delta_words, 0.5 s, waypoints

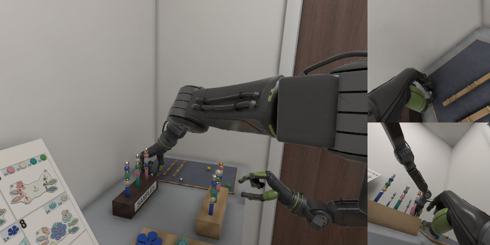R 200 344 650, -94 26 20, -21 -95 23, 15, tips 15 26 125, 15 68 125, 7 43 74, -10 40 66, -22 39 60. L -109 380 811, 0 100 -1, 95 0 -30, 20, tips 15 -30 124, 24 -64 126, 6 -65 126, -10 -40 66, -21 -39 60. Base. Camera 404, 1 21 98, 100 -3 0

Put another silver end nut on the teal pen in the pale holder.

R right 0 close 1t500500500i500501501r500500500l500500500 L left 1 up 1 near 1 tipaway 0 close 10t500495500i499505499m500507500r500500500l500500500 B500500500
